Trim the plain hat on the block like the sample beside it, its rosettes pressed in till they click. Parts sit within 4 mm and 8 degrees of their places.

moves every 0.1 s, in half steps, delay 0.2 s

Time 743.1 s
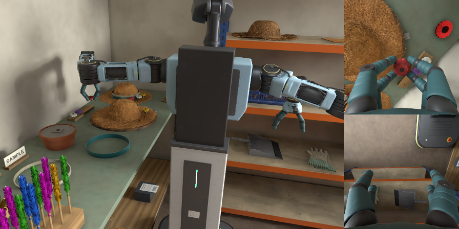C522 R646632558500600500402500522112t519434631i519566631m481566631r481434631e656576482 L396618611499600500407499463021t519519630i519482630m481482630r481518630e415566535

L642500486499462498500t500498499i500503499m500503499r500497499
L642502486501462496500
L642502486501460496500m500503500e500502506
L641504489501460496500t500498500e498500520
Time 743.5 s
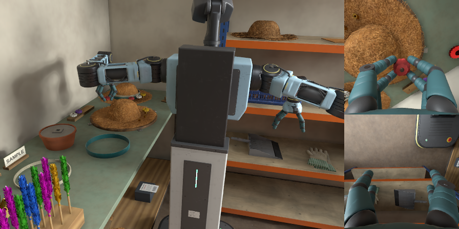C522 R646632558500600500402500522112t519434631i519566631m481566631r481434631e656576482 L419618609498600500417499444020t519519630i519483630m481482630r481518630e415567532

L638516487499462496500i500503500e497502530
L630534488499466498500
L612552489499476498500
L588564492
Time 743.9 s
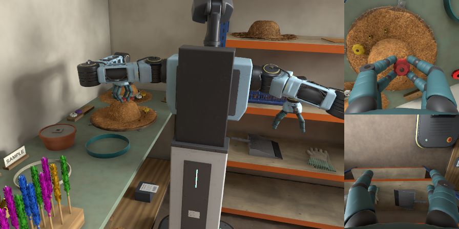C522 R646632558500600500402500522112t519434631i519566631m481566631r481434631e656576482 L441619607499600500432499427020t519518630i519483630m481483631r481518630e415567536

L560560492499494496500i500503499
L536548495
L520530496
hold
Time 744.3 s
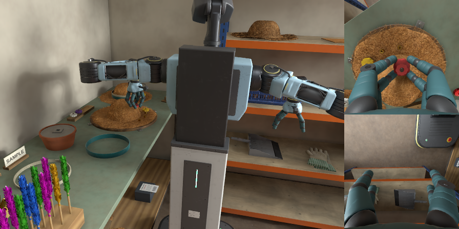C522 R646632558500600500402500522112t519434631i519566631m481566631r481434631e656576482 L454629606499600500438499422019t519518630i519483631m481483631r481518630e414565542

L503506497
hold
hold
hold
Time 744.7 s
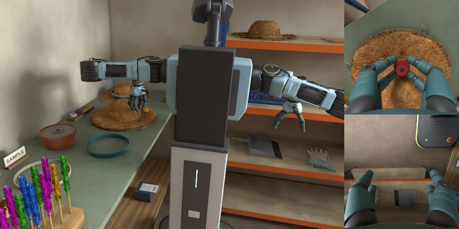C522 R646632558500600500402500522112t519434631i519566631m481566631r481434631e656576482 L456631606500600500438500421019t519518630i519483631m481483631r481518630e414565543

hold
hold
L498500501
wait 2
L500498500
hold
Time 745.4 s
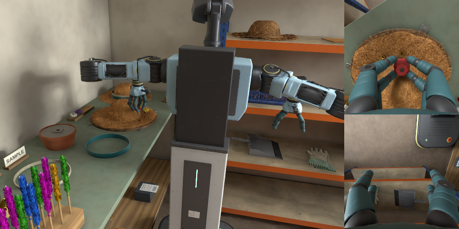C522 R646632558500600500402500522112t519434631i519566631m481566631r481434631e656576482 L456631606500600500438500422019t519518630i519483631m481483631r481518630e414565543

Lm500503499
hold
L503508497
L508520491502502499500
L511532488m500502499
L511540488
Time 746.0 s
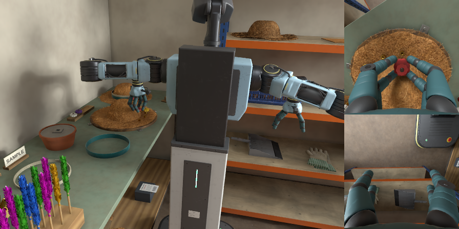C522 R646632558500600500402500522112t519434631i519566631m481566631r481434631e656576482 L456632606500600500438500422019t519518630i519483630m481483631r481518630e414565543

L508538491
L505532494
L501524498
L499518498
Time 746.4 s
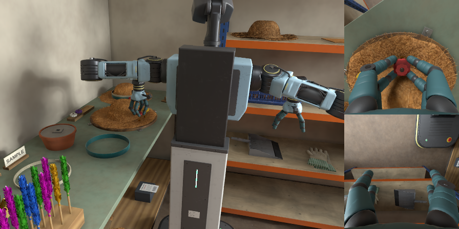C522 R646632558500600500402500522112t519434631i519566631m481566631r481434631e656576482 L458639604500600500437500422019t519518630i519483631m481483630r481518630e414565544

L499514498
L499516498m500503499
L499514498
hold
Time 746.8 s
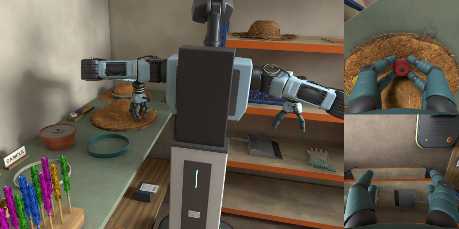C522 R646632558500600500402500522112t519434631i519566631m481566631r481434631e656576482 L458641604500600500437500422020t519518630i519482631m481482630r481518630e414565545

hold
hold
Lt500499499i500503499m500502499r500498499
Lt500499500i500501500m500501500r500499500
Lt500501500i500499500m500499500r500501500
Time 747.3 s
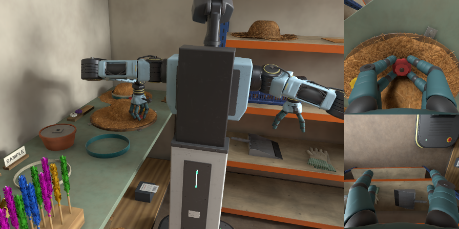C522 R646632558500600500402500522112t519434631i519566631m481566631r481434631e656576482 L458643604500600500437500422020t519518630i519482631m481482630r481519630e414565545

Lt500503500i500497500m500497500r500503500
Lt500504500i500496500m500496500r500504500
Li500497500m500497500r500503500
Lt500501500r500501500
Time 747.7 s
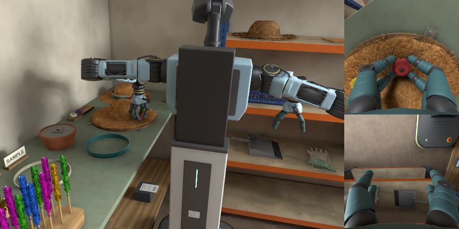C522 R646632558500600500402500522112t519434631i519566631m481566631r481434631e656576482 L458643604500600500437500422025t519521630i519480631m481480631r481521630e414565545

Lt500501500i500498500m500498500r500501500
L500496500500502500500
L500482500500506500500e500504492
L500462500500512500500i500499500r500501500e500508485
L498436499500518500500m500499500
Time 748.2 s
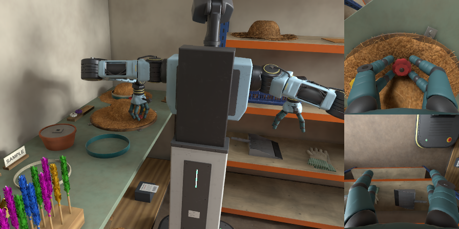C522 R646632558500600500402500522112t519434631i519566631m481566631r481434631e656576482 L458642604500600500437500423030t519523630i519477631m481477631r481523631e414565545

L491416498500524500500t499505500i500495500m500495500r500505500
L479400500500532500500
L461396501500540500500
L428414505499544502500e504510465
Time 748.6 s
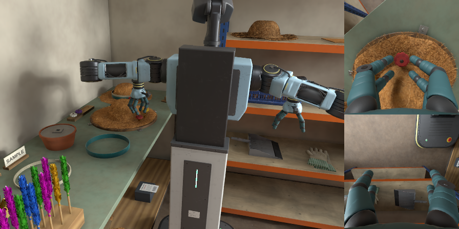C522 R646632558500600500402500522112t519434631i519566631m481566631r481434631e656576482 L457630604500600501428501431036t518526630i519474631m481474631r481526631e414566541

L400440507499544502500
L376468510498542501500
L366486511498542501500
L359494511500542500500e503502476
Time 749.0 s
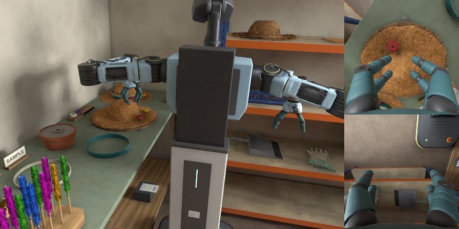C522 R646632558500600500402500522112t519434631i519566631m481566631r481434631e656575482 L443619606500600501413500450040t518528630i519472631m481472631r481528631e415567535

L357498512501542502500e502500485
L357500510501542502500e501504496
L357500510501540504500
L357500510499540504500
